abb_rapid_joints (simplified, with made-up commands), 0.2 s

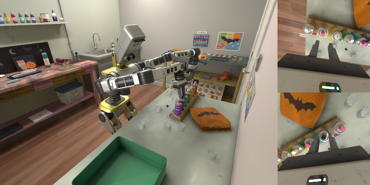R joints 107 -12 -96 65 -86 89 -87, 466 116 148, 25 -8 -97, -29 -96 0, 31. L joints 111 60 -93 88 -80 105 26, 458 358 197, 0 0 -100, -4 -100 0, 31. Torso joints 316. Base. Camera 717 -777 632, -51 73 -45, 83 56 -4
T_ROB_R: MoveAbsJ [106.8,-11.6,-96.0,65.3,-86.2,89.5,-86.7], v10, fine, tool0;
T_ROB_R: g_MoveTo 30.5;
T_ROB_L: MoveAbsJ [110.7,60.5,-93.0,87.6,-80.3,105.3,26.2], v10, fine, tool0;
T_ROB_L: g_MoveTo 30.7;
Set_torso [315.8];
Set_base [0.0,0.0,0.0];

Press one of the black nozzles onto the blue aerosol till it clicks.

T_ROB_R: MoveAbsJ [106.7,-11.6,-96.0,65.4,-86.1,89.4,-86.8], v10, fine, tool0;
T_ROB_L: MoveAbsJ [110.7,60.5,-93.0,87.7,-80.3,105.3,26.2], v10, fine, tool0;
Set_base [-0.2,0.0,0.0];
